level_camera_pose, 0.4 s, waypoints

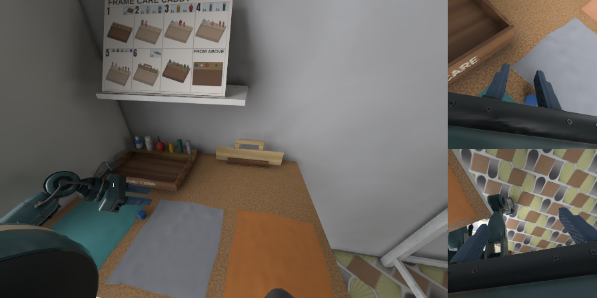R 405 294 17, -1 100 0, 95 1 -31, 110. L -265 415 339, 67 65 36, 46 1 -89, 40. Base. Head 18 33. Camera 474, 0 55 84, 100 0 0
R601574254499600500595501469110 L434604335567565536546501411040 B500500500 E500500

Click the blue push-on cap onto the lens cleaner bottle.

L431609326570565529537501407040
